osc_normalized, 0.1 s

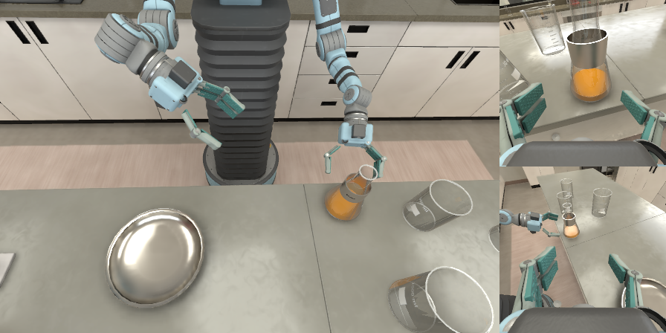R 598 -42 261, 33 75 -58, 91 -41 -1, 88. L 600 302 55, 89 -14 -43, -20 -97 -11, 120. Camera 937 -15 628, -55 4 -84, 4 100 3

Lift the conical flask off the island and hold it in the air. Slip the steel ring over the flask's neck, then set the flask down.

[0.000, 0.000, 0.000, 0.000, 0.000, 0.000, -0.46, -0.049, 0.036, 0.014, 0.000, 0.000, 0.000, -1.00]
